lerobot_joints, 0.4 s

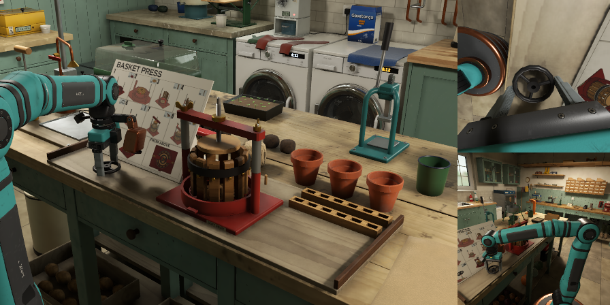R joints -51 -8 112 0 76 93, 381 389 38, 0 0 -100, 67 74 0, 81. Camera 15 -969 660, 45 80 -39, 87 -49 0
{"j1.pos": -50.6, "j2.pos": -8.2, "j3.pos": 112.5, "j4.pos": -0.1, "j5.pos": 75.8, "j6.pos": 92.9, "grip.pos": 73}

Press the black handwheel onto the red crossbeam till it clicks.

{"j1.pos": -49.6, "j2.pos": -9.1, "j3.pos": 100.6, "j4.pos": -0.1, "j5.pos": 88.6, "j6.pos": 91.9, "grip.pos": 64}
